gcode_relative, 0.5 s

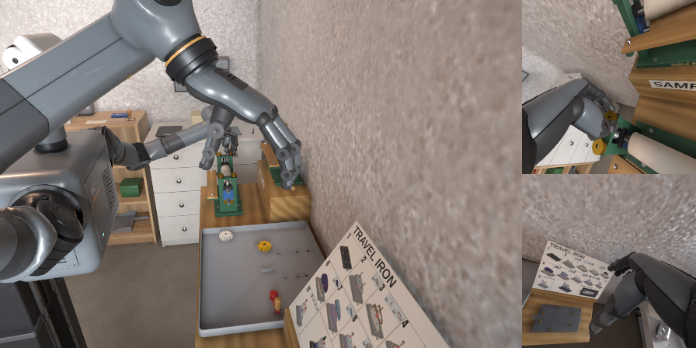R 412 -331 590, 0 0 -100, 91 -42 -1, 96, tips 17 -13 122, 29 106 123, 6 107 125, -18 107 121. L 518 684 196, -1 0 -100, -70 -71 1, 15, tips 17 -31 123, 25 -63 125, 6 -63 124, -13 -41 58. Base. Camera 339 -730 775, 20 88 -44, 97 -22 1

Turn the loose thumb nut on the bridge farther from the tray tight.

T2 G91 G1 X-1.4 Y0.8 Z0.8 A0.5 B-0.4 C-54.6 S1.5
T2 M100 (thumb) -3.1 23.1 10.7
T2 M100 (index) 1.0 -14.1 5.1
T2 M100 (middle) 0.0 -12.0 6.0
T2 M100 (ring) -0.2 -0.6 0.0
